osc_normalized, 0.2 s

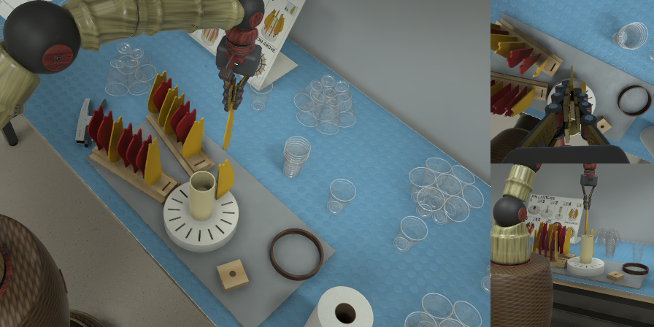R 715 143 1166, -1 1 -100, 72 -70 -1, 3. Base. Camera 293 -598 2096, 32 49 -81, 90 -44 9

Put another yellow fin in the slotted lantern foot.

[0.088, -0.252, 0.000, -0.004, 0.000, 0.455, 1.00, 0.000, 0.000, 0.000]
